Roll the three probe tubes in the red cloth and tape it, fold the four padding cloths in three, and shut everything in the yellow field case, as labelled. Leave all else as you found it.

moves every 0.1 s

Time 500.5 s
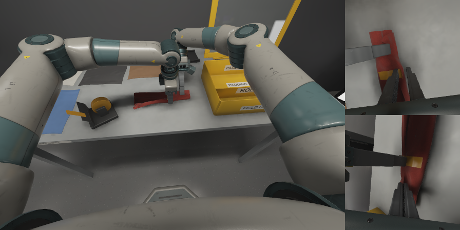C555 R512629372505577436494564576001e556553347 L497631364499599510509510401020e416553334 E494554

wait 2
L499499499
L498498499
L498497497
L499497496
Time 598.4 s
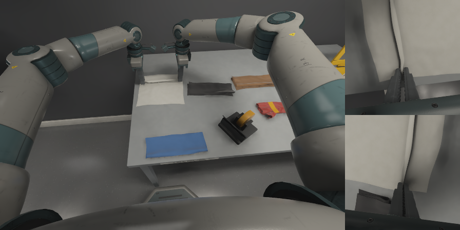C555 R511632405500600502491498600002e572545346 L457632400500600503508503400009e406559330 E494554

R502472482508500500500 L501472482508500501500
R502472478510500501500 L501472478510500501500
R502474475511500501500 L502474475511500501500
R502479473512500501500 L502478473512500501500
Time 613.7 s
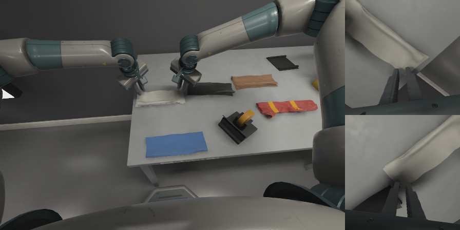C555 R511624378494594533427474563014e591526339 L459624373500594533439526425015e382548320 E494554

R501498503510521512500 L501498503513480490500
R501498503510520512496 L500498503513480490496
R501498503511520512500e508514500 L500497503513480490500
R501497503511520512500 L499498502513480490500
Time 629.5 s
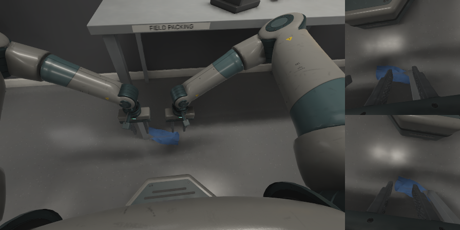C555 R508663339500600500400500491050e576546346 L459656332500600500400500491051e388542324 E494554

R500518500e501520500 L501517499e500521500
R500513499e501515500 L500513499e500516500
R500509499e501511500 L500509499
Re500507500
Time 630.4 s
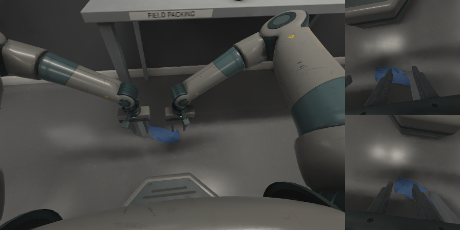C555 R508661339500600500400500491050e577545346 L460654332500600500400500491051e388541324 E494554

R501514500e500515500 L500514500e501515501
R500524499e500524500 L500523500e501524501
R500532499e499532500 L500532499e501532501
R500534499e499534500 L500533499e501534501
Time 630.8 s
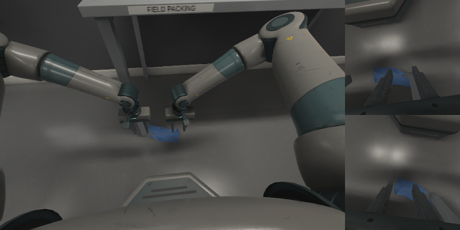C555 R508663339500600500400500491050e576547347 L460655332500600500400500491051e388544324 E494554

R500531500e500532500 L500531499e500532500
R500529500e500531500 L500529500e500531500
R500529500e500531500 L500530500e501532500
R500530500e501532500 L500531499e501533500
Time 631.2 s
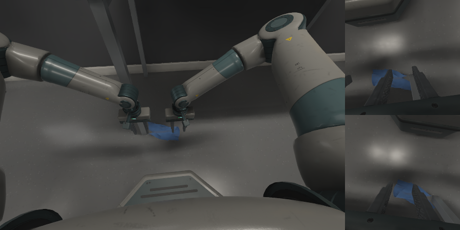C555 R508663339500600500400500491050e576547347 L459656332500600500400500491051e388543324 E494554

R500529500e501531500 L500529499e501532500
R500524500e501528500 L501524499e499527499
R500516500e501519500 L501515500e501518500
Re501510500 Le500510500
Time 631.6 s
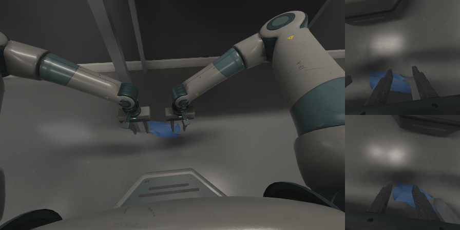C555 R508662339500600500400500491050e576545346 L460655332500600500400500491051e388542324 E494554

L500502500
R500501499
hold
hold
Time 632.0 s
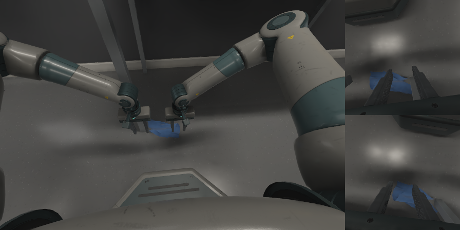C555 R508662339500600500400500491050e576545347 L460655332500600500400500491051e388542324 E494554

hold
R500504502500501500500 L500504500
R499510505 L500510500
R498522511500502501500 L499521500
R497534516500503501500e498534500 L498531499
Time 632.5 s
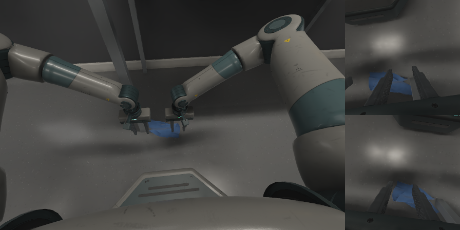C555 R507666341500600500400500492050e576548347 L459658332500600500400500491051e388544324 E494554

R496546520500505501500e500528501 L498539500e502535502
R496555522500505500497e491549499 L498543500e497546498
R495560524500506500500e489554497 L498544500e498548497
R495563523501506500500e493565493 L497542500
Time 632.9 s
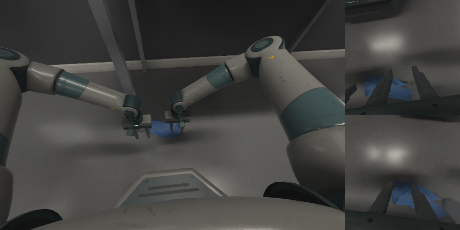C555 R506683348500600499400500498047e574561347 L459671332500600499400500491051e388556324 E494554

R496563523501506500500e493564490 L498534500
R496564521501506500500e490561488 L499525500
R496565520501505500500e484556487 L499514500
R495564519501505501500e478552487
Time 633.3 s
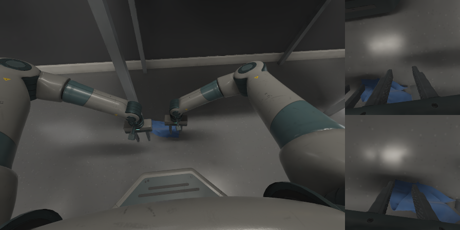C555 R505700353500600499400500503047e570579344 L458679332500600500400500491051e389563324 E494554

R496561515
R497554511
R499542506501501500500 L500500500
R499529503
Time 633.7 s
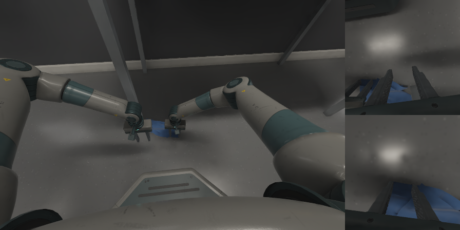C555 R504719357500600499400500506047e564593339 L458679332500600500400500491051e389564324 E494554

R500516501
R500508500
hold
hold
hold
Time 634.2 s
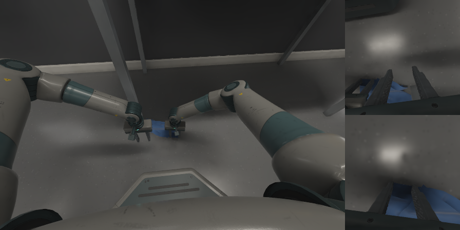C555 R504722358500600500400500507047e562596338 L458680332500600500400500491051e389564324 E494554

R499502500501500500493
R497502500500500500490
R496502500
R496502500500500501493
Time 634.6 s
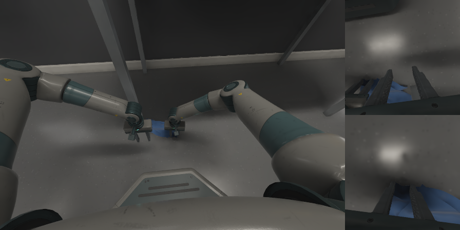C555 R503722358500600500400500506030e562596338 L458680332500600500400500491051e389564324 E494554

R495502500
R496502499500500501495
R495502499
R495502499500500500494
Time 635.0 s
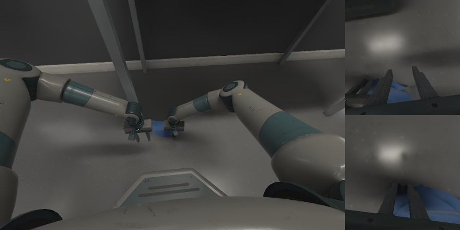C555 R502722358500600500400500507025e561596338 L458680332500600500400500491051e389564324 E494554

R494502499
R494502499500500500495
R494502499
R495502499500500501495
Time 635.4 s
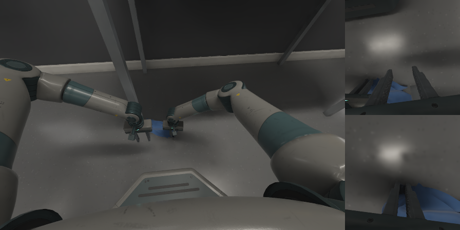C555 R501722358500600500400500507015e560596338 L458680332500600500400500491051e389564324 E494554

R495502499
R495502499500500501497
R494502499
R494502499
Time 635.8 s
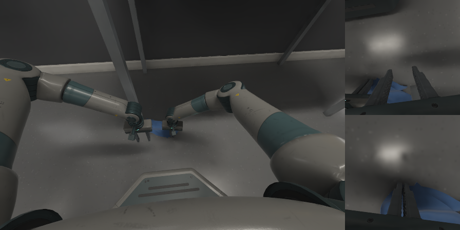C555 R500722359500600500400500507005e559596338 L458680332500600500400500491051e389564324 E494554

hold
R496502499
hold
hold
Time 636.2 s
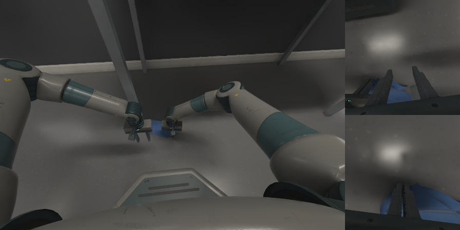C555 R499722359500600500400500507005e558597338 L458680332500600500400500491051e389564324 E494554

R498502498
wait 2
R500500497 L502500500
R502497495 L504502501500502500500
R508495491500501500495 L509505503500503500500
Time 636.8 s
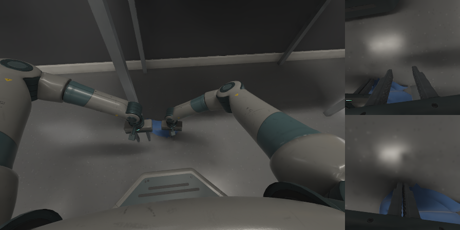C555 R499722358500600500400500507004e558596338 L459680332500600500400500492051e389564324 E494554

R514493488 L512508506500505500500
R521493484500503500500 L516511508500506501500
R527494481500504500500 L519513509501507500500
R532497478499506500500 L520514509501507500500
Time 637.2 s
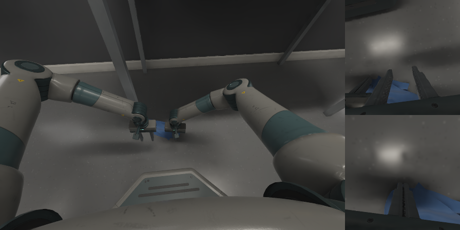C555 R504720354500600500400500509002e565594339 L463683334500600500400500497051e394566326 E494554

R534498477499506500500e537500496 L520514509501508500500
R535499477499505500500e541506491 L519514509500507500500
R535499478500504500500e541507490 L518513508500507500500
R534500478500504500500 L514510506500505500500
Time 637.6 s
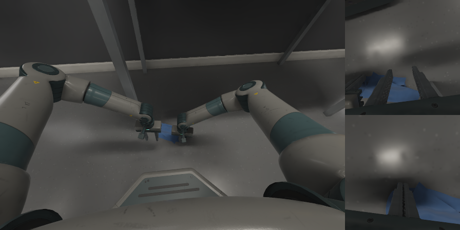C555 R516720346500600500401500515002e577595337 L469688337500600500400500506051e401570328 E494554

R533500479 L510507505501504500500
R531500480500503500500
R529500483 L503501501
R522500486
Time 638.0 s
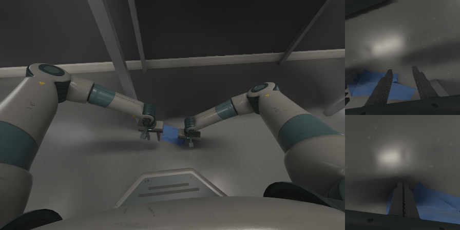C555 R525720340499600500402499518002e587595334 L471690338500600500400500508051e404571329 E494554

R516501490
R509500494500501500500
hold
hold
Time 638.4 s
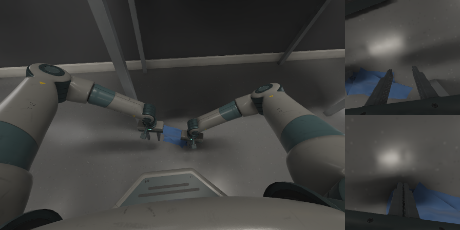C555 R528720338499600500402499519002e591595333 L471690338500600501400500508051e404571329 E494554

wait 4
R500499501
R500499502
hold
hold
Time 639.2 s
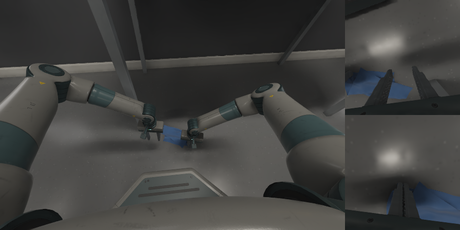C555 R528720338499600500402500519002e591595333 L471690338500600501400500508051e404571329 E494554

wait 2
L504502502500501500500
L509505505500502500500
L518512510500503500500
L525519515500505500497
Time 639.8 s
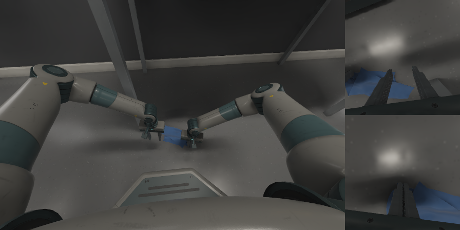C555 R528720339499600500402499519002e591595333 L473691339500600500400500510051e406573330 E494554

L531527518500506500500
L534533519500507500500
L534537517500508500500
L531539515501508500500
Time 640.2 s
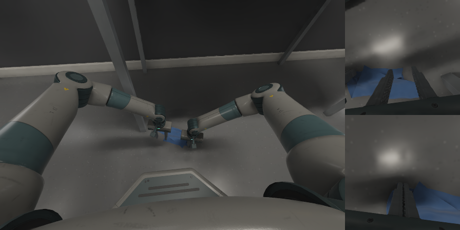C555 R528720339499600500402499519002e591595333 L482699344500600500401500516048e418580331 E494554

L527540512501507500500
L522539509501506500500
L516533506501505499500
L511524503
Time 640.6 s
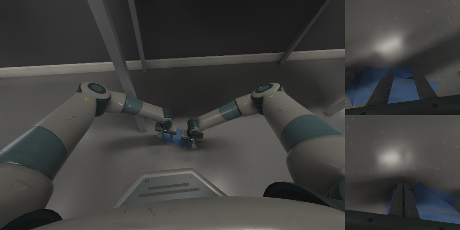C555 R528720338499600500402499519002e591595333 L490712348499600499403499523048e429591329 E494554

L506514502
L503506501501501500500
hold
hold
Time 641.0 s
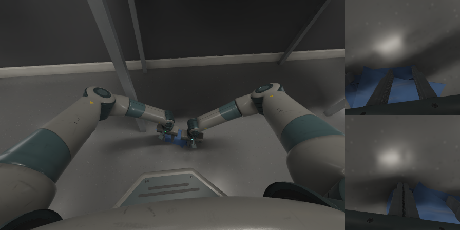C555 R528720339499600500402499519002e591595333 L492717349500600500403500525048e431593328 E494554

hold
R500499500500500503500 L500502499
R500499500501500506500 L500505499
R500499500502500511500 L500510499
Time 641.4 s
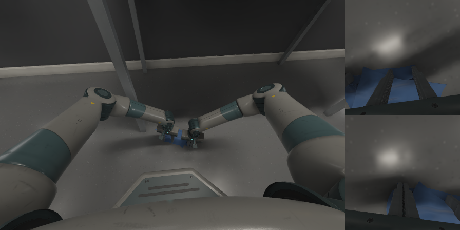C555 R528720339496600500402496519002e592595333 L492718349500600500403500525048e432594328 E494554

R500498499503500514500 L500513500
R500498500503500515500 L500513500
R500498500503500513500 L500511500500500500495
R500499500502500509500 L501507500
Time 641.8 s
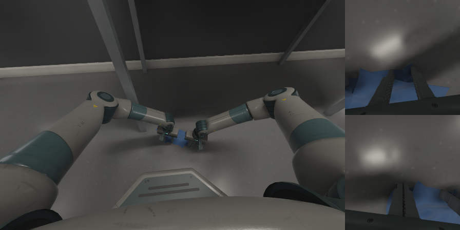C555 R528720339482598503403482518002e601595328 L492721349499600500403499525043e433597327 E494554

hold
hold
L500503499500500499497
L500503499500500499490
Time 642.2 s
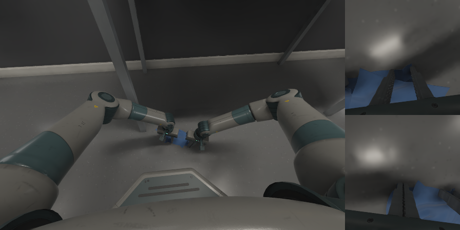C555 R528720339479598504404479518002e604596327 L492722349499600501403499525033e434597327 E494554

L501503499500500499496
L502503498500500499504
L502503498500500499497
hold
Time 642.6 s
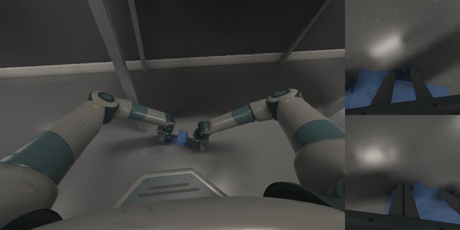C555 R528720339479598504404479518002e604596327 L492722349499600501403499525033e434597327 E494554

L502503498499501499490
hold
L503503497499501499492
hold
